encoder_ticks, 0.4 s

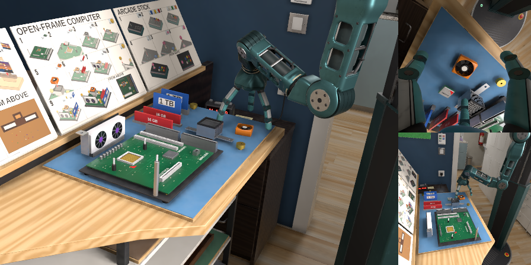R joints 50 -2 114 -33 -88 -128, 237 -281 67, 0 0 -100, 31 95 0, 148, tips 0 -85 152, 72 42 153, -72 42 153. Torso joints 776. Base. Camera 478 946 563, -8 -91 -41, -100 5 7
2618,2026,3343,1672,1041,590,148,0,-85,152,72,42,153,-72,42,153,776,0,0,2048

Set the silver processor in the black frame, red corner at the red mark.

2613,2027,3350,1674,1047,582,138,0,-73,153,66,38,152,-66,38,153,776,0,0,2048
